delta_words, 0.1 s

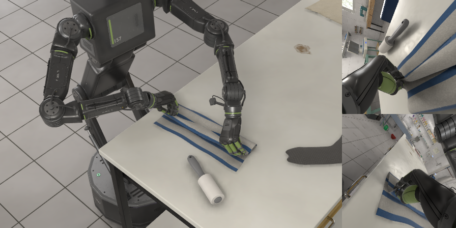R -85 1386 1466, 29 96 5, 66 -23 71, 0, tips 14 46 122, 23 56 127, 4 45 125, -12 47 121, -28 49 109. L 164 1389 1240, 42 88 -21, 59 -9 80, 0, tips 13 -31 123, 20 -44 123, 4 -45 124, -13 -47 122, -27 -49 109. Camera 1421, -4 69 72, 100 6 0

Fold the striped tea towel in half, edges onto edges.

R left 2 down 1 near 1 open 1t503510496i497486495m500496499r500500500l500500500 L left 5 down 1 near 5 tipnear 1t503488497i499506498m500502499r500500500l500500500
